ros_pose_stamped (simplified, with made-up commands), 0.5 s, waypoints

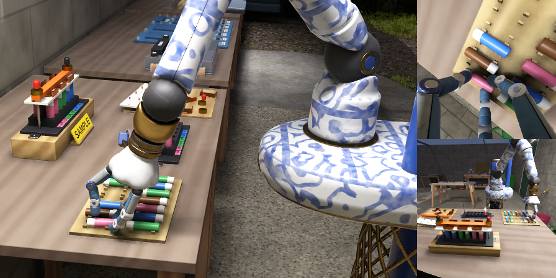R 490 253 30, 35 0 -94, -94 0 -35, 26, tips 0 -35 147, 11 3 149, -15 5 151. Base. Camera 269 1100 557, 6 -92 -39, -99 -9 5
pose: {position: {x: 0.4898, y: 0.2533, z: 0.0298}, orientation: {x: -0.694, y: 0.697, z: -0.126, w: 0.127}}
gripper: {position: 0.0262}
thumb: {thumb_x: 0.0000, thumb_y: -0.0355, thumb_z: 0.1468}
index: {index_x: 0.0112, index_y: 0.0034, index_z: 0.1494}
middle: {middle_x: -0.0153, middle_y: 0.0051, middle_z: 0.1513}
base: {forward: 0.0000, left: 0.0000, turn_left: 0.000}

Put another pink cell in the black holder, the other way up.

pose: {position: {x: 0.4913, y: 0.2443, z: 0.0534}, orientation: {x: -0.681, y: 0.713, z: -0.122, w: 0.113}}
gripper: {position: 0.0115}
thumb: {thumb_x: 0.0000, thumb_y: -0.0354, thumb_z: 0.1468}
index: {index_x: -0.0014, index_y: 0.0017, index_z: 0.1444}
middle: {middle_x: -0.0009, middle_y: 0.0026, middle_z: 0.1458}
base: {forward: 0.0001, left: -0.0001, turn_left: 0.000}
